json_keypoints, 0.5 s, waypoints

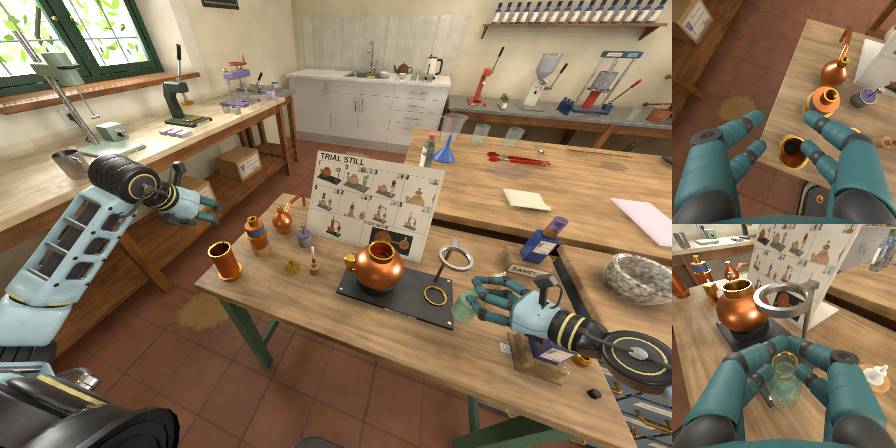R 491 -204 149, 63 66 -41, 72 -69 -1, 0, tips 19 -2 128, 19 9 128, -19 19 131, -19 -18 130. L 477 481 219, 55 15 -82, 26 -97 0, 40, tips 19 28 131, 19 -28 131, -19 -28 131, -19 28 131. Base. Head 16 41. Camera 134 23 588, 72 21 -66, 27 -96 0
{"right": {"points": [415.5, -283.6, 198.0, 483.7, -197.4, 148.7, 498.1, -211.2, 148.5], "thumb": [18.7, -1.5, 128.3], "index": [18.6, 9.1, 128.2], "middle": [-18.6, 18.9, 130.6], "ring": [-18.6, -18.3, 130.5]}, "left": {"points": [410.7, 462.8, 317.1, 485.0, 451.9, 218.9, 469.3, 509.7, 218.8], "thumb": [18.6, 28.1, 131.0], "index": [18.6, -28.0, 130.9], "middle": [-18.6, -28.0, 130.9], "ring": [-18.6, 27.7, 130.8]}, "base": [0.0, 0.0, 0.000], "head": [0.278, 0.717]}

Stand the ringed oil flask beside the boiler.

{"right": {"points": [429.9, -268.2, 189.1, 498.4, -182.4, 139.8, 512.8, -196.3, 139.6], "thumb": [18.7, 9.1, 122.7], "index": [18.6, -8.2, 118.9], "middle": [-18.6, -6.0, 119.8], "ring": [-18.6, 6.2, 119.6]}, "left": {"points": [410.2, 463.0, 317.3, 484.5, 452.1, 219.0, 468.9, 509.7, 219.0], "thumb": [18.6, 28.0, 130.7], "index": [18.6, -28.1, 130.9], "middle": [-18.6, -28.1, 130.9], "ring": [-18.6, 28.7, 130.8]}, "base": [0.0, -0.1, 0.000], "head": [0.276, 0.717]}
